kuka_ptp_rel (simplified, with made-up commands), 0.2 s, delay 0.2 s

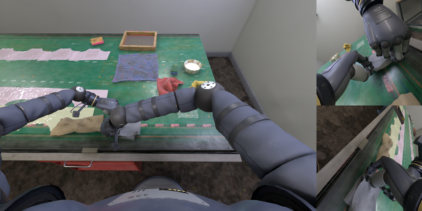R joints 71 -8 -108 83 56 -47 11, 379 214 886, 18 -14 -97, 0 99 -14, 0, tips 16 42 123, 23 55 125, 6 55 125, -11 43 56, -22 42 51. L joints 58 53 -88 76 137 -59 -96, 474 218 885, -9 -28 -96, 2 96 -28, 0, tips 16 -44 122, 24 -55 125, 6 -53 123, -10 -43 56, -22 -42 51. Torso joints 799. Base. Head 0 55. Camera 122 0 1499, 57 0 -82, 0 -100 0

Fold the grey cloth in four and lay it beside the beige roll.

R: PTP_REL {A1 -1.82, A2 -1.84, A3 1.41, A4 -3.17, A5 -0.12, A6 -0.68, A7 -2.15}
L: PTP_REL {A1 -0.59, A2 0.20, A3 0.49, A4 -2.10, A5 1.01, A6 -1.77, A7 -2.02}
SET_torso({t1 -1.1})
